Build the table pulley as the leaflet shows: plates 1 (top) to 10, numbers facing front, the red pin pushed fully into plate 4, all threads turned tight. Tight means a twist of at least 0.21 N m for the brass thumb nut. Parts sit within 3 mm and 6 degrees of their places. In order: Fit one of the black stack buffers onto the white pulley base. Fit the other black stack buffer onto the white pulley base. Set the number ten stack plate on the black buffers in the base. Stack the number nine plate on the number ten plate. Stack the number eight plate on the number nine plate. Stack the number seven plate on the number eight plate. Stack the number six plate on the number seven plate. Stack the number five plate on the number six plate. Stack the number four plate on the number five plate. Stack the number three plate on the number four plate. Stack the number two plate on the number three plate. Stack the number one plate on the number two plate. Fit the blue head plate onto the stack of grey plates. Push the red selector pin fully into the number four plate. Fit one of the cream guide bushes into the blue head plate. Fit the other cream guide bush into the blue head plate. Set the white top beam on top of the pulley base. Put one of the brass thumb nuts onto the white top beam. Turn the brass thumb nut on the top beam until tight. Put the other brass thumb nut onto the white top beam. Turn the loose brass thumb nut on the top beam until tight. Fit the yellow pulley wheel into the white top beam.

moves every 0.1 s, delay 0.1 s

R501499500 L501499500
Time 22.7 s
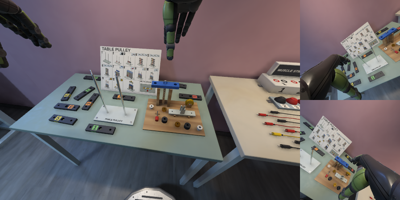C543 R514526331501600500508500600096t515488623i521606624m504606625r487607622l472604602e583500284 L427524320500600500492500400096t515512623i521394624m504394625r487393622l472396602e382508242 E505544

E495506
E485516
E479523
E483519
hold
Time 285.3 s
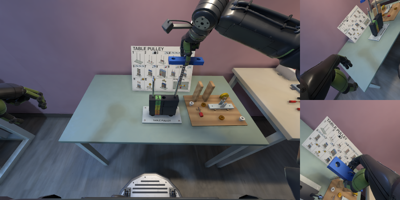C549 R537563366514599504499496600035t516521624i524571625m506571626r490543556l478542551e597532301 L402576305500600500457500410053t515487625i524420625m506419625r490460566l479460559e369561220 E500549

R461498475e476493509
R484500466e495496501
R499499464e506498497
R503499468t500522494e507497496
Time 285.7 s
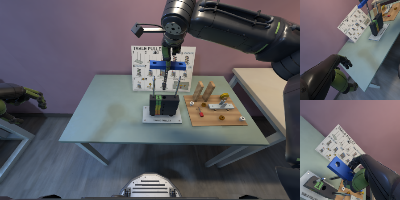C549 R520564356514599503500497600035t516521624i524571625m506571626r490543556l478542551e587529306 L402576305500600500457500410053t515487625i524420625m506419625r490460566l479460559e370561220 E500549

R502499481500500500500e503498498
Re500497499
hold
hold
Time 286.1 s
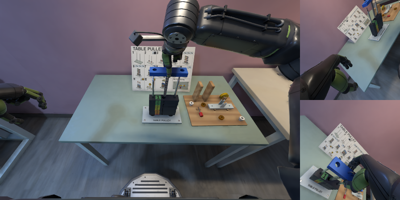C548 R519565348514599504500496600035t516521624i524571625m506571626r490543556l478542551e588528305 L402576305500600500457500410053t515487625i524420625m506419625r490460566l479460559e369561221 E500549

hold
hold
R502496497
hold
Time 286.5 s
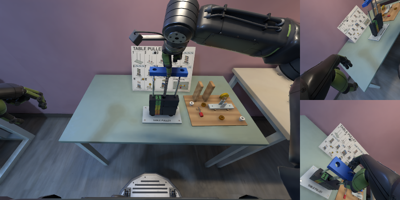C548 R520565348514599503500497600035t516521624i524571625m506571626r490543556l478542551e588528305 L402576305500600500457500410053t515487625i524420625m506419625r490460566l479460559e369561221 E500549

hold
hold
R501498499
R500499500500499500500
R499499501
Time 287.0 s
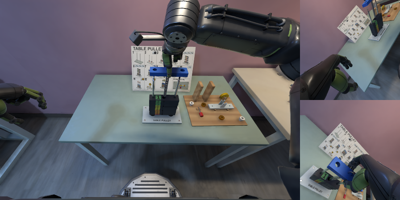C548 R520565347514599503500497600035t516521624i524571625m506571626r490543556l478542551e589528305 L402576305500600500457500410053t515487625i524420625m506419625r490460566l479460559e369561221 E500549

R499498501500499500500
R500499499
R501501498
R501502499
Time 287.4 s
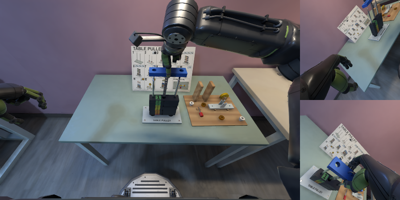C548 R519566348514599503499497600035t516521624i524571625m506571626r490543556l478542551e588529305 L402576305500600500457500410053t515487625i524420625m506419625r490460566l479460559e369561221 E500549

R501502499
R501503499
R501504498t499522494m500489496
R501503498
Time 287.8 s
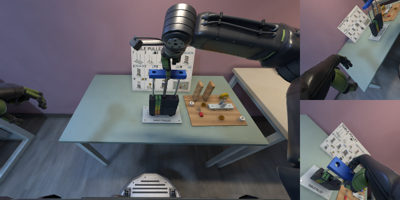C548 R519569348514599503499497600035t516521624i524571625m506571626r490543556l478542551e589531306 L402576305500600500457500410053t515487625i524420625m506419625r490460566l479460559e369561221 E500549

R501502499
hold
hold
hold
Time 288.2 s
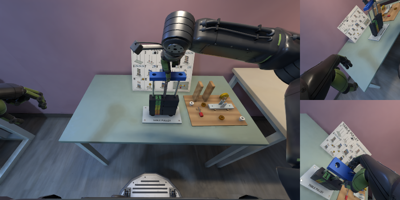C548 R519571348514599503499497600035t514521624i524571625m507571626r490543556l478542551e589531306 L402576305500600500457500410053t515487625i524420625m506419625r490460566l479460559e369561221 E500549

hold
R500504498t502522494
R501512498
R501522499
R501528499
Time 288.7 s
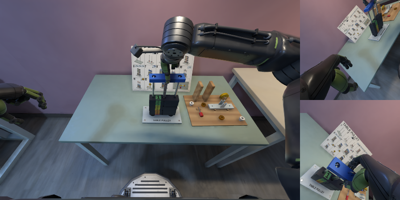C548 R519575348514599503499497600035t515521624i524571625m507571626r490543556l478542551e589535306 L402576305500600500457500410053t515487625i524420625m506419625r490460566l479460559e370561221 E500549

R501532498
R502531498e502515502
R502531498e500514502
R501530499e500514502
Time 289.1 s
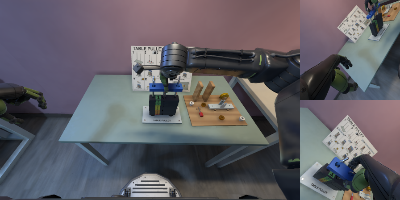C549 R519588348514599503499497600035t515521624i524571625m507571626r490543556l478542551e590540307 L402576305500600500457500410053t515487625i524420625m506419625r490460566l479460559e369561221 E500549

R501523499
R500516499
R500509499
R501504498
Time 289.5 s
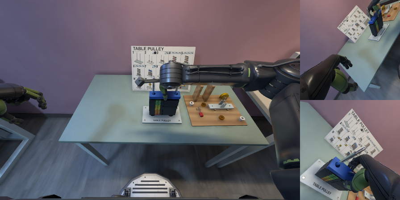C548 R519601348514599503499497600035t515521624i524571625m507571626r490543556l478542551e590547308 L402576305500600500457500410053t515487625i524420625m506419625r490460566l479460559e369561221 E500549

hold
hold
R501498499
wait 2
R500497499
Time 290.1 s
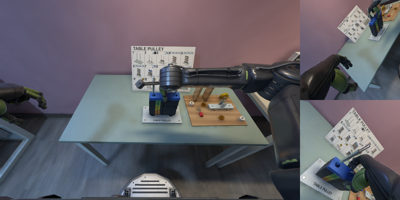C548 R519602348514599504499497600035t515521624i524571625m507571625r490543556l478542551e590547308 L402576305500600500457500410053t515487625i524420625m506419625r490460566l479460559e369561221 E500549

R500496499500501500500
hold
R500497499500501500500
hold
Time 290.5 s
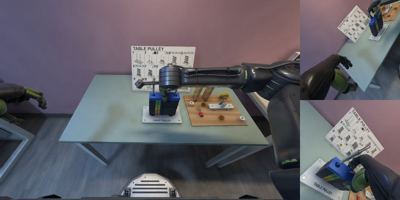C548 R519602348514599503500497600035t515521624i524571625m507571625r490543556l478542551e589547308 L402576305500600500457500410053t515487625i524420625m506419625r490460566l479460559e369561221 E500549

R500498499t503522494i498489497
hold
R501498499
hold
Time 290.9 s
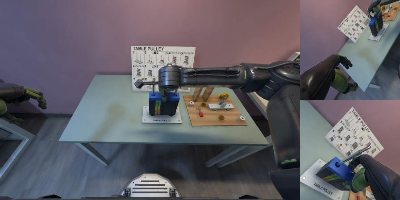C548 R519602348514599503500497600035t515521624i523571625m507571625r490543556l478542551e589547309 L402576305500600500457500410053t515487625i524420625m506419625r490460566l479460559e369561221 E500549

hold
R501497499
R501496499
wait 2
R500497499
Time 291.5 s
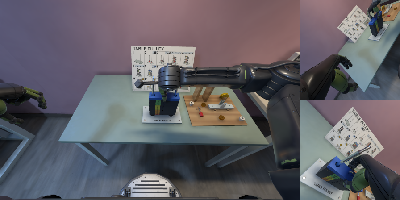C548 R519602348514599503500497600035t516521624i523571625m507571625r490543556l478542551e589547308 L402576305500600500457500410053t515487625i524420625m506419625r490460566l479460559e369561221 E500549

R500498499t500522494
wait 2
R501497499500499500500
R501496499500498500500
R501496499500498500500
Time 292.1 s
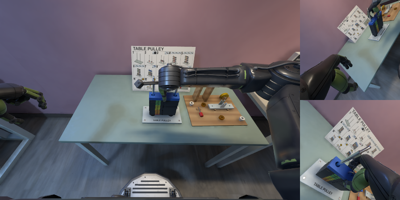C548 R519602348514599503499497600035t516521624i523571625m507571625r490543556l478542551e589547308 L402576305500600500457500410053t515487625i524420625m506419625r490460566l479460559e369561221 E500549

R501496499500498500500
R500497499
R500498499
hold
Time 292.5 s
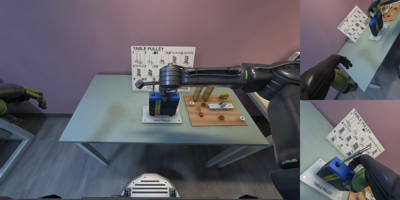C548 R519602348514599503497497600035t516521624i523571625m507571625r490543556l478542551e589547308 L402576305500600500457500410053t515487625i524420625m506419625r490460566l479460559e369561221 E500549

R501498499
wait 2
R501500499t500511498i500495499m500494498
Rt500499500i500499500m500499500
Rt500498500i500502500m500502500
Rt500496500i500504500m500504500
Rt500493500i500509500m500510500r500499502l500499501
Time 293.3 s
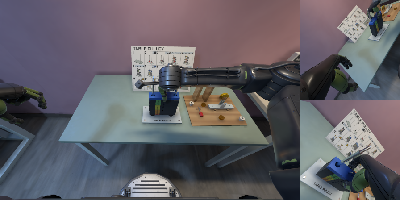C548 R519602348514599503497497600039t515519624i523572625m507572626r490543556l478542551e589547308 L402576305500600500457500410053t515487625i524420625m506419625r490460566l479460559e369561221 E500549

Rr500497503l501497503
Rt500496500i500505500m500505500r500499505l501498505
Rt500499500r500499503
Rr500501505
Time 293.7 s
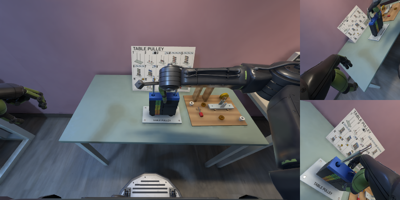C548 R519602348514599503497497600053t515513624i523580625m507581626r490541560l479539555e589548308 L402576305500600500457500410053t515487625i524420625m506419625r490460566l479460559e369561221 E500549

Rt500501500r500499505l500501503
Rr500499505
Rl500500503
hold
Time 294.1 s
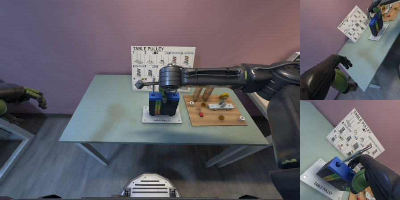C548 R519602348514599503497497600052t515513624i523580625m507581626r490540566l478540559e589548308 L402576305500600500457500410053t515487625i524420625m506419625r490460566l479460559e369561221 E500549

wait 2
R501500500
Ri501500500
hold
R500499500
hold
